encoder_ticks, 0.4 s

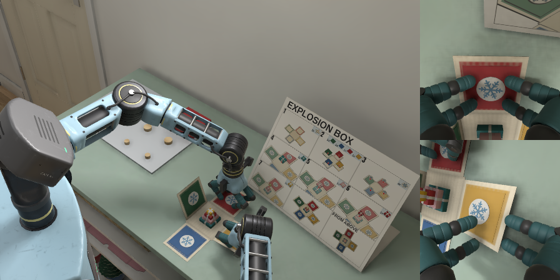R joints 74 26 -88 87 -95 59 -68, 503 20 14, 7 45 -89, 62 -72 -31, 33, tips 19 -23 109, 19 26 111, -19 23 109, -19 -23 109. L joints 93 30 -114 74 -81 69 -23, 555 179 -4, 1 0 -100, 42 -91 0, 34, tips 19 25 109, 19 -25 110, -19 -25 109, -19 25 109. Torso joints 634. Base. Camera 119 -651 1121, 30 67 -68, 92 -40 0
2886,2343,1046,3042,970,2719,1269,33,19,-23,109,19,26,111,-19,23,109,-19,-23,109,3103,2384,750,2887,1122,2830,1791,34,19,25,109,19,-25,110,-19,-25,109,-19,25,109,634,0,0,2048

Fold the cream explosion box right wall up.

2863,2387,1044,3139,831,2624,1514,15,19,-23,110,19,18,107,-19,23,109,-19,-23,109,3098,2381,748,2883,1121,2826,1790,35,19,27,110,19,-25,110,-19,-27,111,-19,27,111,633,0,0,2048
